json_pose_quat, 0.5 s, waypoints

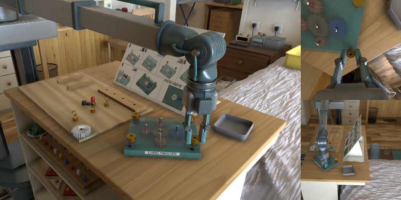R 1061 85 60, 0 0 -100, 65 76 0, 25. Base. Camera 1342 -390 430, -61 66 -44, 73 69 2
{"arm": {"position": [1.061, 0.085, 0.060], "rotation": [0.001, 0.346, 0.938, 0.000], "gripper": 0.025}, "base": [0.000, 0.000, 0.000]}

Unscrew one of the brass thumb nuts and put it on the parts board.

{"arm": {"rotation": [0.000, -0.287, 0.958, 0.000], "gripper": 0.000}}
